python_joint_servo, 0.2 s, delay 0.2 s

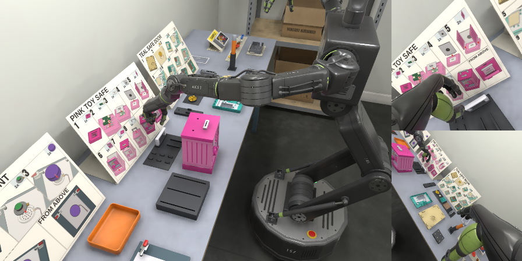R joints 79 86 -27 129 -71 96 -154, 302 -305 383, 1 0 -100, 92 39 1, 96, tips 15 -12 123, 21 106 124, 4 106 125, -13 107 122, -28 104 102. L joints 98 46 -115 68 83 -41 32, 652 345 121, -1 1 -100, -100 -2 1, 23, tips 15 -28 124, 24 -65 126, 6 -66 126, -10 -40 66, -22 -39 60. Torso joints 415. Base. Camera 187 1210 880, 25 -73 -64, -95 -32 -1
right.servo_j([1.383, 1.504, -0.463, 2.254, -1.238, 1.674, -2.693])
right.gripper.move(0.096)
right.move_thumb(0.015, -0.012, 0.123)
right.move_index(0.021, 0.106, 0.124)
right.move_middle(0.004, 0.106, 0.125)
right.move_ring(-0.013, 0.107, 0.122)
right.move_little(-0.028, 0.104, 0.102)
left.servo_j([1.705, 0.794, -2.015, 1.190, 1.453, -0.709, 0.557])
left.gripper.move(0.023)
left.move_thumb(0.015, -0.028, 0.124)
left.move_index(0.024, -0.065, 0.126)
left.move_middle(0.006, -0.066, 0.126)
left.move_ring(-0.010, -0.040, 0.066)
left.move_little(-0.022, -0.039, 0.060)
torso.move(0.415)
base.move(0.000, 0.000, 0.000)

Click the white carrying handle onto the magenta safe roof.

right.servo_j([1.383, 1.505, -0.463, 2.253, -1.238, 1.674, -2.693])
left.servo_j([1.640, 0.777, -2.031, 1.161, 1.416, -0.636, 0.592])
left.move_little(-0.021, -0.039, 0.060)
